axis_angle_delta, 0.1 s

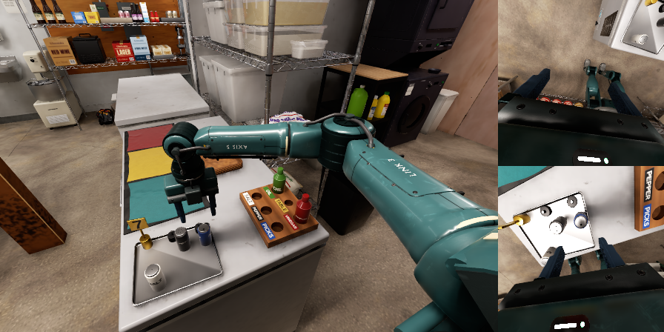R 500 -68 998, 1 -1 -100, -11 -99 1, 64. L 334 311 1186, 0 -1 -100, 1 -100 1, 110. Base. Head -24 36. Camera 110 -36 1411, 74 -33 -58, -41 -91 0

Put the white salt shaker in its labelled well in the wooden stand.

right position: -1.7 4.3 -0.3; rotation: 0.20 0.17 0.96 2.1
left position: 0.0 0.0 -0.1
base: 0.0 0.0 0.0
